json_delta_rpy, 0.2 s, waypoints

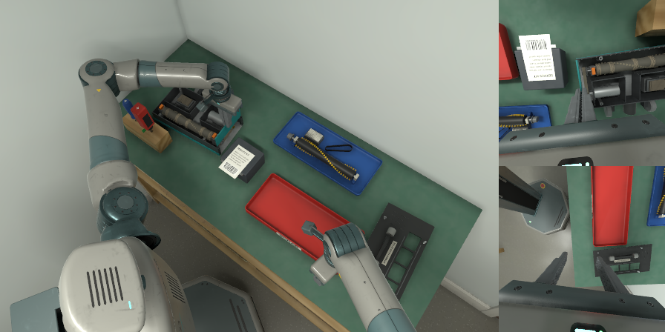R 504 -37 266, 0 0 -100, 94 33 0, 72. L 427 591 120, 0 0 -100, -58 81 0, 3. Base. Camera 303 -175 1297, 10 43 -89, 93 -36 -7

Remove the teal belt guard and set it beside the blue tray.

{"right": {"position": {"x": -0.2, "y": 0.0, "z": 0.1}}, "left": {"position": {"x": 0.3, "y": -0.2, "z": 4.8}, "rotation": {"roll": 0.0, "pitch": -0.1, "yaw": 0.0}, "grip": 0.00}, "base": {"forward": 0.0, "left": -0.1, "turn_left": 0.0}}
